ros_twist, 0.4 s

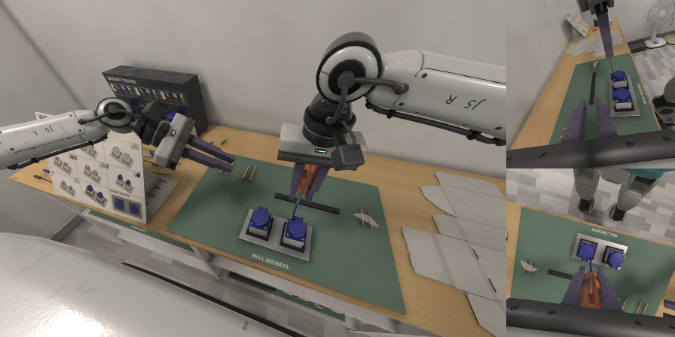R 387 -12 221, 0 0 -100, -11 99 0, 25. L 431 187 215, 26 -79 -55, -96 -19 -19, 20. Base. Camera 146 24 545, 64 21 -74, 31 -95 0

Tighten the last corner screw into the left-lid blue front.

right_twist: {linear: {x: 0.000, y: 0.001, z: -0.010}, angular: {x: 0.01, y: 0.01, z: 1.71}}
right_gripper: {position: 0.000}
left_twist: {linear: {x: 0.000, y: 0.000, z: 0.000}, angular: {x: 0.00, y: 0.00, z: 0.00}}
left_gripper: {position: 0.020}
cmd_vel: {linear: {x: 0.000, y: 0.000}, angular: {z: 0.000}}
